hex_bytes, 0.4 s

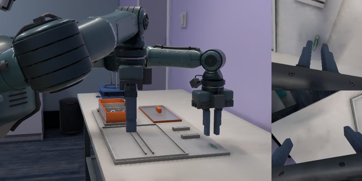R -12 199 751, 0 100 0, -4 0 100, 110. L 223 303 1004, 1 100 -2, 97 -1 25, 20. Base. Camera 1157, 0 18 98, 100 0 0

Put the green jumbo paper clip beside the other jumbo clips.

8008008008008008000008487F694D7F67E9800D12800800800
